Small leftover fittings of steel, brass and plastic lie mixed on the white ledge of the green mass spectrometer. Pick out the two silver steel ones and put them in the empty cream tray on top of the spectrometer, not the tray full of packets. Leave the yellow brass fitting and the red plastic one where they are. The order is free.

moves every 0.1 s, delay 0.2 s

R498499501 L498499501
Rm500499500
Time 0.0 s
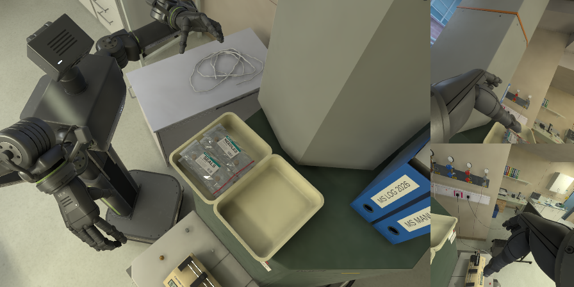C563 R453645288543590503532488406081t513490603i518589604m503590605r489590602l476588586e360646305 L490642396513510401410543493081t513510603i518411604m503411605r489410602l476412586e475702489

Ri498500500m500484499r500491501l500498501
Ri496500500m500463488r500464495l502480506
R499500500i496500500m501454468r502447472l505455497
Rm502466464r502458456l506449473 L499500500
Rm501485474r502482464l503469461
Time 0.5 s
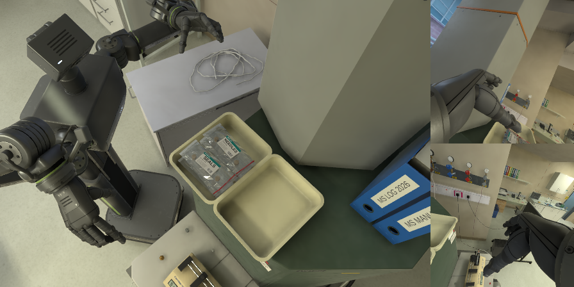C563 R453645288543590503532488406068t513490603i514589604m504551591r490551595l479564591e360646305 L490642396513510401410543493081t513510603i518411604m503411605r489410602l476412586e475702489

Rm501496489l501491472
Rm500499495l500501487
Ri499499500m500500496r500500496l501501495
R501503501501500498500t500506501i499494501
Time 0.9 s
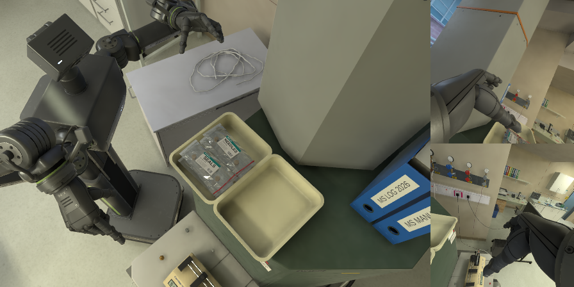C563 R453645288543590503532488406060t513489603i513588604m505536565r491533559l482532553e360646305 L490642395513510401410543493081t513510603i518411604m503411605r489410602l476412586e475702489

R505510500502500496500t500511501i500489501
R512522499505500493500t500512501i500490500
R519535498508501489500t500512500
R525547497510501487500t500512500i500493499
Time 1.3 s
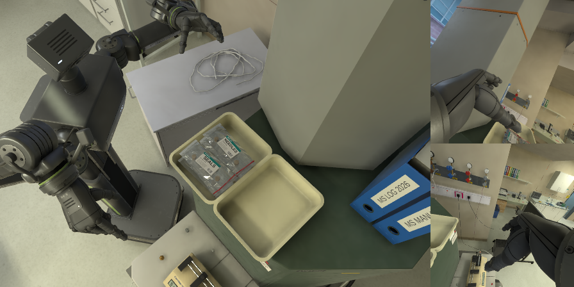C563 R455648288546588505531489406044t513500605i513575606m505537562r492533556l482533550e360647303 L490642396513510401410543493081t513510603i518411604m503411605r489410602l476412586e475702489

R529556497511501486500t500512500i500490500e502526469
R529562498511501486500t500511500i500489500e507530465
R529564500510501487500t500504500i500496500e509529467
R527565502509501488500t500514497i501486497m500500498r500500498l500500498
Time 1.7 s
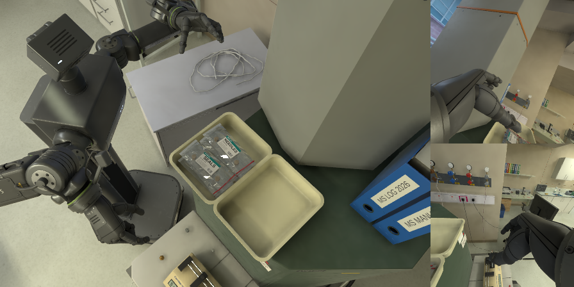C563 R465666286559579514529495404024t513514605i513565606m505536562r492533556l482533550e360655294 L490642396513510401410543493081t513510603i518411604m503411605r489410602l476412586e475702489

R525565504509501490500t500501500i500497500m501500500r500501500l500499500
R523566505508501492500t500503500i500495500
R521567506508500493500t500497501i499504501m500500501l500500501
R520568506507500495500
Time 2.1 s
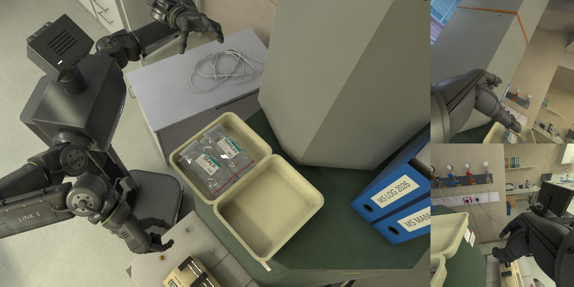C563 R475687287569569521527502404015t513520604i513558605m506536562r492534556l482532550e364663285 L490642395513510401410543493081t513510603i518411604m503411605r489410602l476412586e475702489

R518568506506499496500
R517568506505499498500t500499500e530537474
R515568507504499499500e530543475
R513568508504500500500e529549477
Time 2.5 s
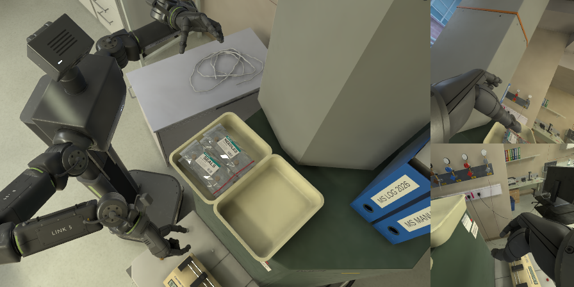C563 R482710288572564526528507404017t513519604i513560605m505536562r492534556l482533550e373674276 L490642395513510401410543493081t513510603i518411604m503411605r489410602l476412586e475702489

R510568509504500500500
R507569510
R504569511502499500500
R499569513
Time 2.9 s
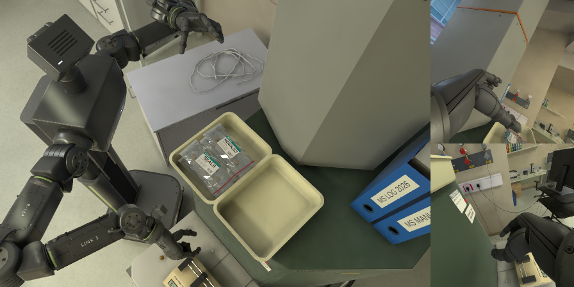C563 R487734291572563529529512405018t513518604i513560605m505536562r492534556l482533550e381691269 L490642395513510401410543493081t513510603i518411604m503411605r489410602l476412586e475702489

R494568515
R487567517499501500500
R481565519498501500500
R474561522497501500500e495549508
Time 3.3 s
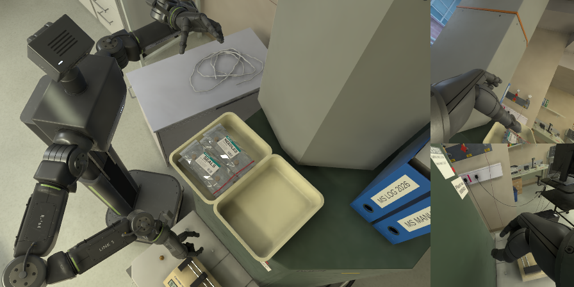C563 R486757295572562530529513405018t513518604i513560605m505536562r492534556l482533550e385710267 L490642395513510401410543493081t513510603i518411604m503411605r489410602l476412586e475702489

R467557524495502500500e490547510
R460553525494502499500e485544513
R456550526493502499500e477546517
R455550526493502500500e467552525
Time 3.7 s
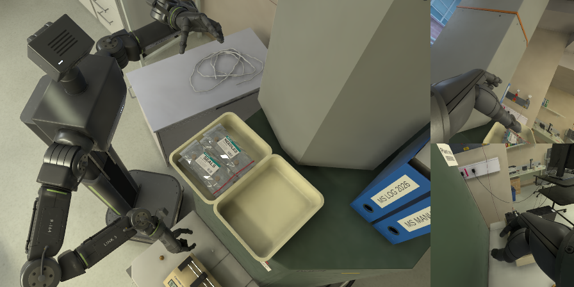C563 R476777303573564526527508404018t513518604i513560605m505536562r492534556l482533550e382725270 L490642395513510401410543493081t513510603i518411604m503411605r489410602l476412586e475702489

R457551525493503500500e457558536
R462554522494503500500e451558546
R467557520494503500500e451555555
R476555516495502500500e461545552
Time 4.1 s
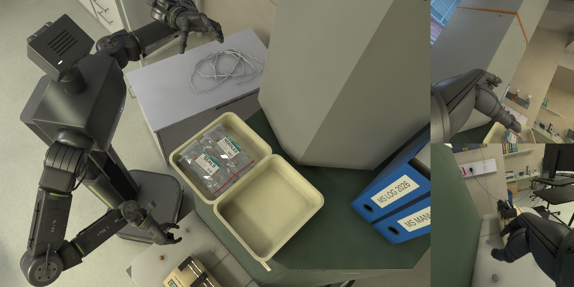C563 R463795311573565519525500403018t513518604i513560605m505536562r492534556l482533550e370743281 L490642395513510401410543493081t513510603i518411604m503411605r489410602l476412586e475702489

R485549512
R493538508
R498525504
R499514502
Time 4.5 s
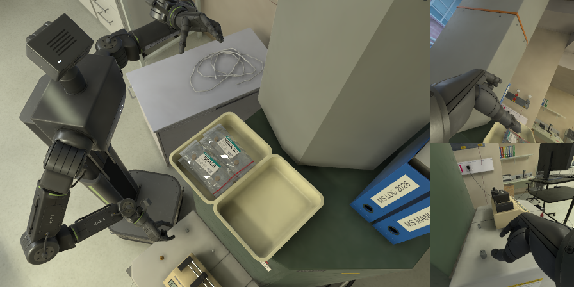C563 R457811315574566515523496403018t513518604i513560605m505536562r492534556l482533550e360756295 L490642396513510401410543493081t513510603i518411604m503411605r489410602l476412586e475702489

hold
hold
hold
hold
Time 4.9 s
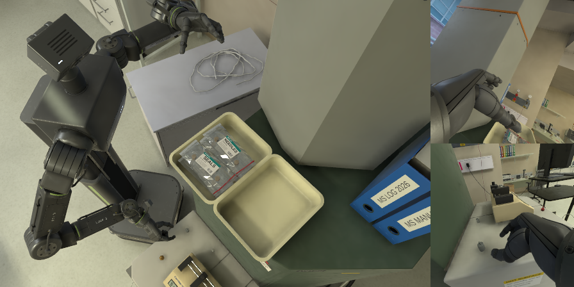C563 R457815315574566515523496403018t513518604i513560605m505536562r492534556l482533550e360758297 L491642395513510401410543493081t513510603i518411604m503411605r489410602l476412586e475702489

R500499500
hold
hold
hold
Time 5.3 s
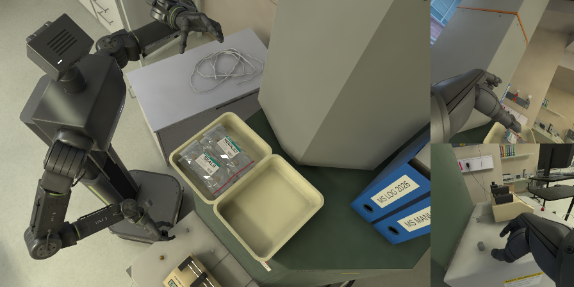C563 R457815315574566515523496403018t513518604i513560605m505536562r492534556l482533550e360758297 L490642396513510401410543493081t513510603i518411604m503411605r489410602l476412586e475702489

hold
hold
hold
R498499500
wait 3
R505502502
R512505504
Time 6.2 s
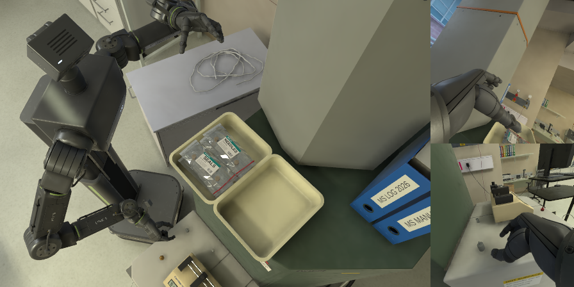C563 R457815315574566515523496403018t513518604i513560605m505536562r492534556l482533550e360757297 L490642396513510401410543493081t513510603i518411604m503411605r489410602l476412586e475702489

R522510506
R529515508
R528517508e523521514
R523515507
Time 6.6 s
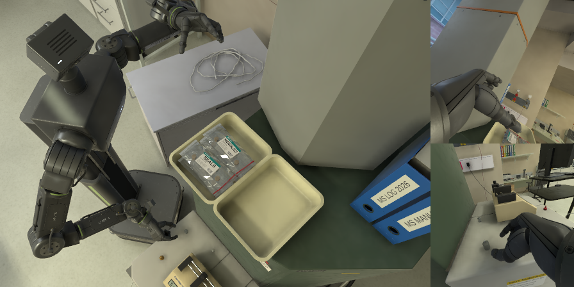C563 R462817316574566515523496403018t513518604i513560605m505536562r492534556l482533550e364762301 L490642395513510401410543493081t513510603i518411604m503411605r489410602l476412586e475702489

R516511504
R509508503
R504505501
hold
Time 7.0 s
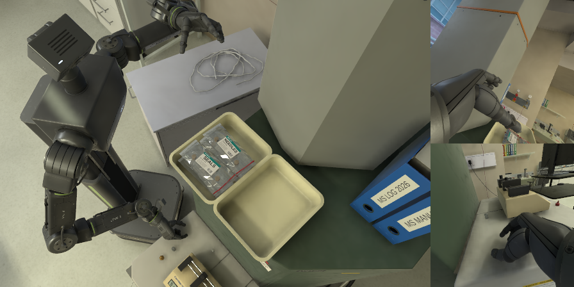C563 R469822318574566515523496403018t513518604i513560605m505536562r492534556l482533550e370767304 L491642396513510401410543493081t513510603i518411604m503411605r489410602l476412586e475702489

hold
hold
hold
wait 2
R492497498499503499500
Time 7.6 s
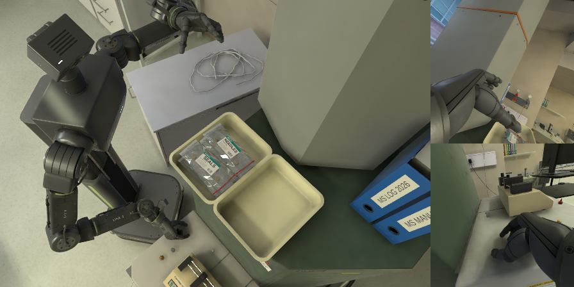C563 R470823319574566515523496403018t513518604i513560605m505536562r492534556l482533550e370768304 L490642396513510401410543493081t513510603i518411604m503411605r489410602l476412586e475702489

R485494494498506498500
R474490489498512497500
R465487485497516496500e468498519
R459486482496520495500e460499532
R458485480495522495500e458501543
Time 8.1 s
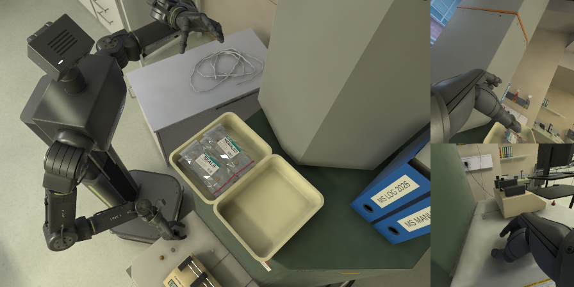C563 R465821316576565508515494401018t513518604i513560605m505536562r492534556l482533550e364767307 L491642396513510401410543493081t513510603i518411604m503411605r489410602l476412586e475702489

R460486480495523496500e463502551
R464488480495524498500e470504556
R473492482495524500500e484508557
R484497484496524501500e500514555
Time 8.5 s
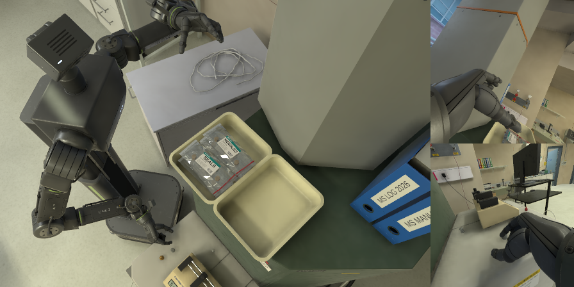C563 R452816309578561486490490401018t513518604i513560605m505536562r492534556l482533550e352767322 L490642396513510401410543493081t513510603i518411604m503411605r489410602l476412586e475702489

R502505487497523504500e522522548
R519513490499521506500e542527538
R527518492501517506500
R526519493502512505500
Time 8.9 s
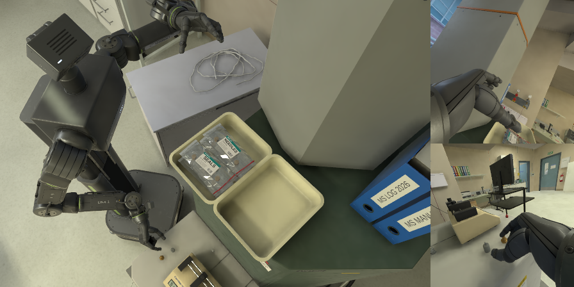C563 R448816303570562463465485408018t513518604i513560605m505536562r492534556l482533550e356773338 L490642396513510401410543493081t513510603i518411604m503411605r489410602l476412586e475702489

R519516494
R511511495
R504506497
hold
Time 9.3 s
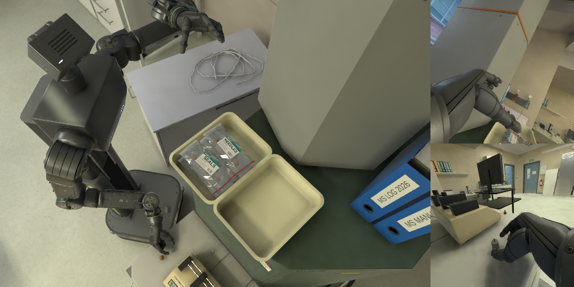C563 R456822300561566456454484413018t513518604i513560605m505536562r492534556l482533550e368778341 L491642396513510401410543493081t513510603i518411604m503411605r489410602l476412586e475702489

hold
hold
hold
hold
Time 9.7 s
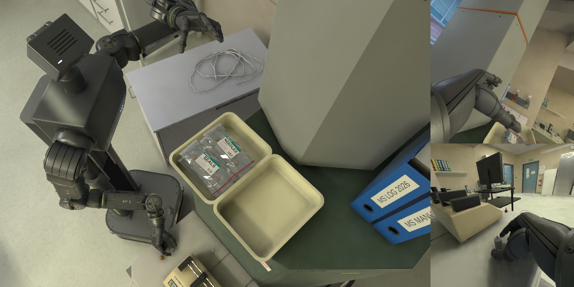C563 R456823300561566456454484413018t513518604i513560605m505536562r492534556l482533550e369778341 L490642396513510401410543493081t513510603i518411604m503411605r489410602l476412586e475702489

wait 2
R499500499t500505500i500495500
hold
Rt500505500i500494500
Rt500504500i501494500
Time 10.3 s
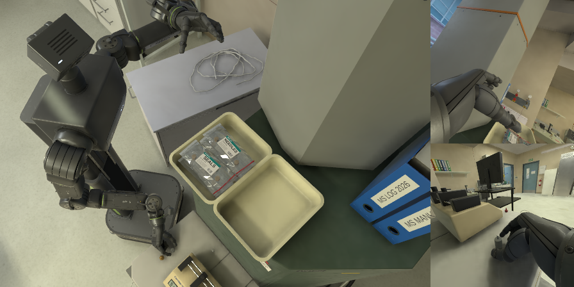C563 R456823300561566456454484413014t513521604i513558606m505536562r492534556l482533550e369778341 L490642396513510401410543493081t513510603i518411604m503411605r489410602l476412586e475702489

Rt500504500i501494500
R499500500t500504500i501494500
Rt500502500
Rt500504499i500495498r500500499l500500499
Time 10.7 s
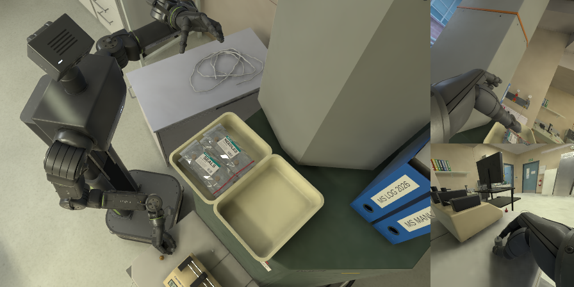C563 R457823300561566456454484413006t513525605i513552606m505536562r492534556l482533550e369778341 L491642396513510401410543493081t513510603i518411604m503411605r489410602l476412586e475702489

Rt500507498i501492497m500500497r500500497l500500498
Rl501500498
R499496499t500509498i501492498r500500498l501500498
R499490500m500500497r500500498l501500498
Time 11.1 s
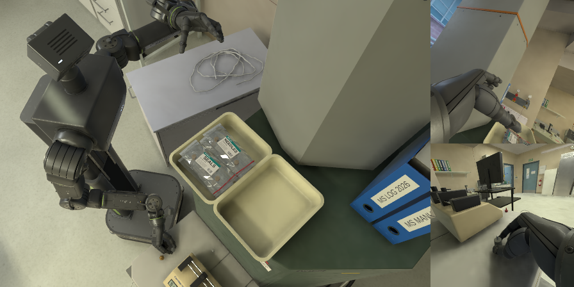C563 R457823300561566456454484413005t513526605i513550605m505537561r492534554l482533549e369778341 L490642396513510401410543493081t513510603i518411604m503411605r489410602l476412586e475702489

R498480501r500500498l500500498e495498508
R496472502e493498515
R496471502m500500497r500500498l500500498e492497515
R495475502e494498510
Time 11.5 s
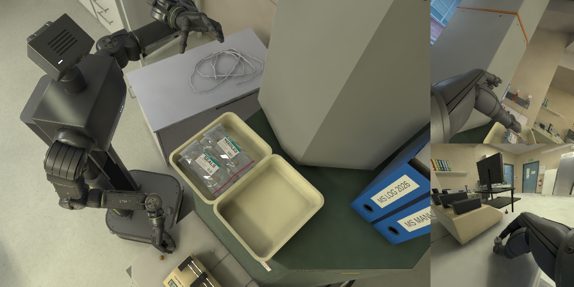C563 R456819300561566456454484413005t512526605i513550606m505537557r492534552l482533546e367778343 L491642396513510401410543493081t513510603i518411604m503411605r489410602l476412586e475702489

R497484501
Rt502508497m500501499r500501498l500501499
hold
hold
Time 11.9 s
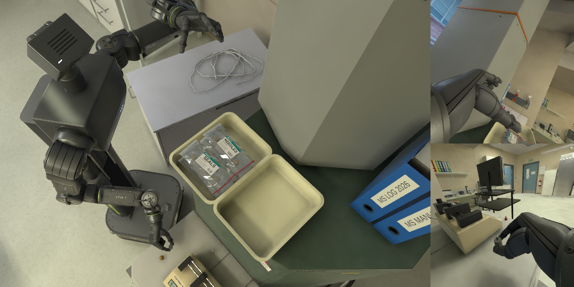C563 R455812301561566456454484413005t512526605i513550606m505537555r492534550l482533545e365777346 L490642396513510401410543493081t513510603i518411604m503411605r489410602l476412586e475702489

hold
hold
R499491499
R499482497499499500500
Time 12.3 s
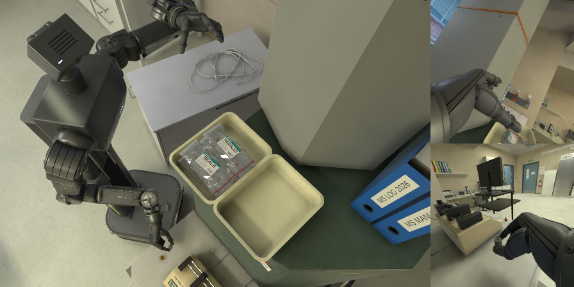C563 R455812301561566456454484413005t513526604i513550606m505538554r492535549l482534544e365777346 L491642396513510401410543493081t513510603i518411604m503411605r489410602l476412586e475702489

R501467490498495499500
R503456482496491499500e489495478
R505449472494486497500e485492463
R507448465493482496500e482487452
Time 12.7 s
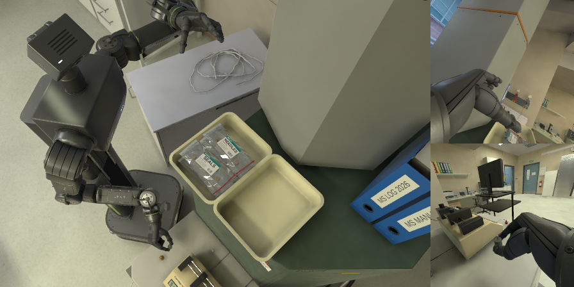C563 R456805299562565457456483412005t513526604i513550606m505538554r492535549l482534544e363776343 L491642396513510401410543493081t513510603i518411604m503411605r489410602l476412586e475702489

R508451461493479496500e480482444
R509453460492478495500e480476440
R510454461493477495500
R511453462493477495500
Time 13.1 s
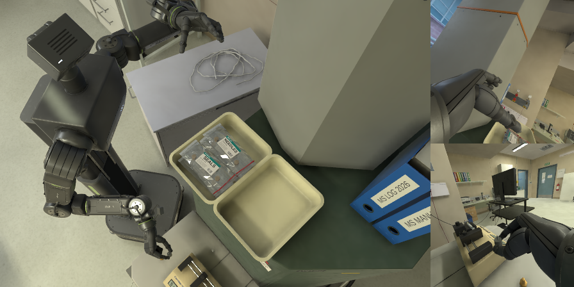C563 R458788288572560466474478406005t513526604i513550606m505538554r492535549l482534544e357771326 L490642396513510401410543493081t513510603i518411604m503411605r489410602l476412586e475702489

R514447465495478495500e489460438
R516442469496480495500e494456438
R518437475498482495500e501453441
R520435481499484496500e506452445
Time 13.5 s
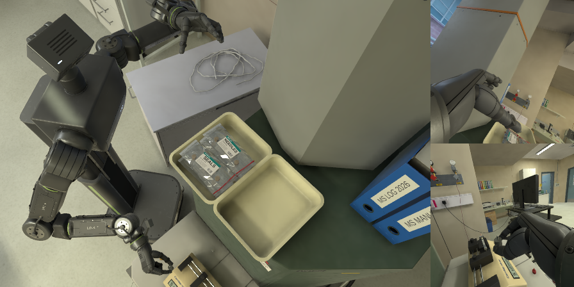C563 R463772275582554482498472404005t513526604i513550606m505538554r492535549l482534544e352758305 L490642396513510401410543493081t513510603i518411604m503411605r489410602l476412586e475702489

R521433488500486497500e512453451
R522432492501488498500e516453455
R522431497502490499500e520455460
R522431500502491500500e524457465
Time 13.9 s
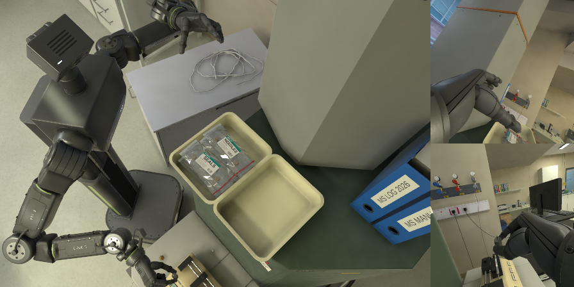C563 R470750269586551498515471405005t513526604i513550606m505538554r492535549l482534544e354742287 L490642395513510401410543493081t513510603i518411604m503411605r489410602l476412586e475702489

R522432504503492501500e527460469
R523432506503493501500e531461472
R523432508503494501500e534461475
R524432509503495502500e537459477
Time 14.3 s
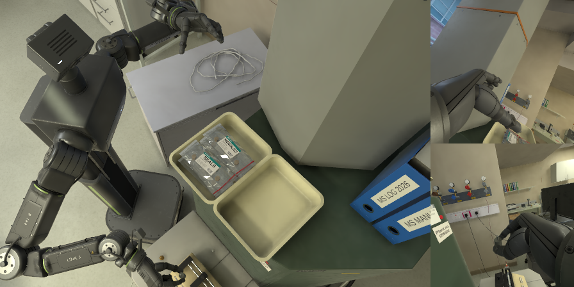C563 R478728268586551508525474407005t513526604i513550606m505538554r492535549l482534544e363728276 L490642395513510401410543493081t513510603i518411604m503411605r489410602l476412586e475702489

R525433510504495502500e538455480
R527435512504495503500
R530437515504495503500
R533439518503495504500
